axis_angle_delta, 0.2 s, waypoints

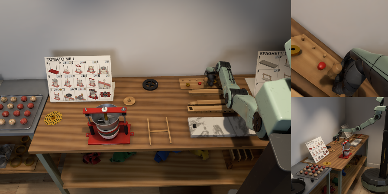R 869 39 806, 0 0 -100, 99 14 0, 18, tips 22 30 129, 23 83 130, 8 52 90, -13 48 80. Base. Camera -423 375 1948, 70 7 -72, 8 -100 -2

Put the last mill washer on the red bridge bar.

position: 0.0 0.0 0.0; rotation: -0.25 0.96 -0.11 0.1; gripper: 1.2; thumb: 0.0 0.5 0.0; index: 0.0 -0.3 0.1; middle: 0.0 0.0 0.0; ring: 0.0 0.0 0.0
